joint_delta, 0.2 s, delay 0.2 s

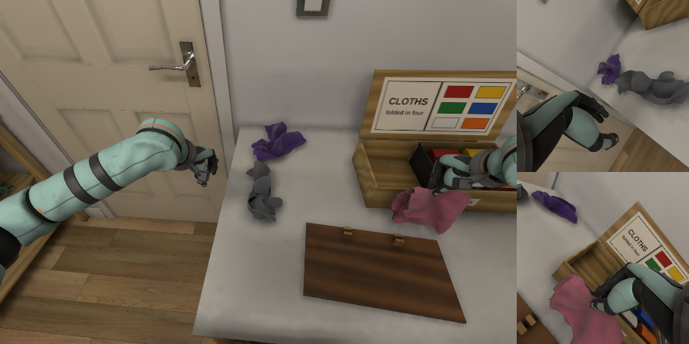R joints 45 82 -38 112 80 -70 63, 527 -344 147, 0 0 -100, 100 4 0, 0, tips 12 29 105, 18 40 105, 3 39 106. L joints 53 52 -40 110 72 -91 71, 544 171 122, -1 0 -100, -97 24 1, 30, tips 13 -18 104, 18 -60 105, 3 -61 105. Torso joints 220. Base. Head 5 38. Camera 159 7 563, 68 7 -73, 9 -100 -1

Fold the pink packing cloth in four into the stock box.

R508485496482498497491500t504530487i496482490m501490493 L500500500499500500500501t500500500i500500500m500500500 B500500500
